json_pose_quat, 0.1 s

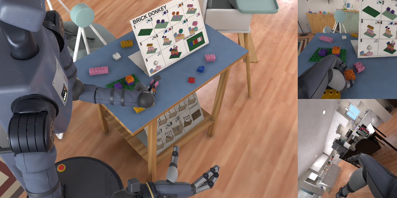R 495 -319 1154, 60 80 7, 80 -60 -5, 96, tips 15 -12 123, 21 106 124, 4 106 125, -13 107 122, -28 104 102. L 440 302 737, 49 42 -76, 65 -76 0, 15, tips 16 -24 124, 15 -65 125, 6 -43 73, -10 -40 65, -21 -39 58. Base. Camera 330 -738 1936, 6 63 -77, 99 -11 -1
{"right": {"position": [0.495, -0.319, 1.154], "rotation": [0.341, -0.618, -0.290, -0.646], "gripper": 0.096, "thumb": [0.015, -0.012, 0.123], "index": [0.021, 0.106, 0.124], "middle": [0.004, 0.106, 0.125], "ring": [-0.013, 0.107, 0.122], "little": [-0.028, 0.104, 0.102]}, "left": {"position": [0.440, 0.302, 0.737], "rotation": [0.120, -0.879, -0.328, -0.326], "gripper": 0.015, "thumb": [0.016, -0.024, 0.124], "index": [0.015, -0.065, 0.125], "middle": [0.006, -0.043, 0.073], "ring": [-0.010, -0.040, 0.065], "little": [-0.021, -0.039, 0.058]}, "base": [0.000, 0.000, 0.000]}

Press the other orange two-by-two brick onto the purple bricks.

{"left": {"position": [0.440, 0.302, 0.742], "rotation": [0.119, -0.879, -0.326, -0.326], "gripper": 0.000, "thumb": [0.019, -0.059, 0.111], "index": [0.021, -0.033, 0.110], "middle": [0.006, -0.043, 0.070], "ring": [-0.010, -0.040, 0.062], "little": [-0.020, -0.039, 0.056]}}
